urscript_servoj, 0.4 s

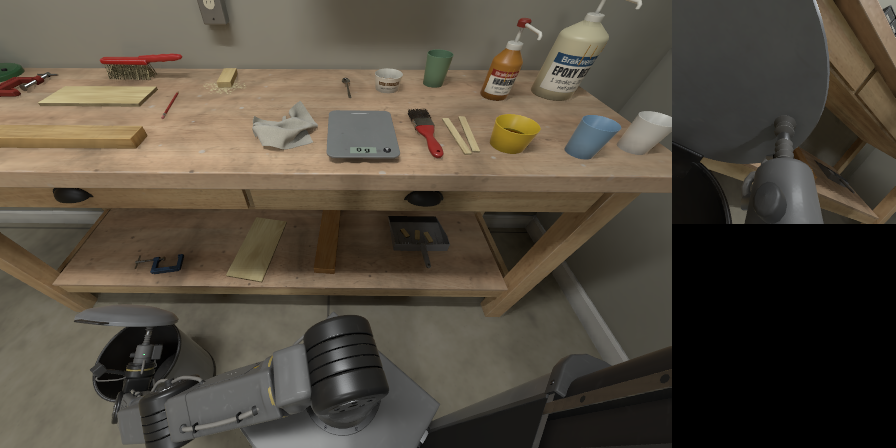R joints -54 107 -29 40 110 -98 86, 580 231 486, 60 -70 38, -64 -14 75, 0. Torso joints 201. Base. Camera -7 94 1254, 44 -49 -75, -74 -67 0
servoj([-0.9510, 1.8684, -0.5001, 0.6988, 1.9212, -1.7104, 1.5062])
rq_move(255)
set_torso([0.201])
set_base([0.000, 0.000, 0.0000])

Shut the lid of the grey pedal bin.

servoj([-0.9507, 1.8915, -0.5052, 0.6657, 1.9141, -1.7300, 1.4990])
set_base([0.000, 0.000, 0.0002])
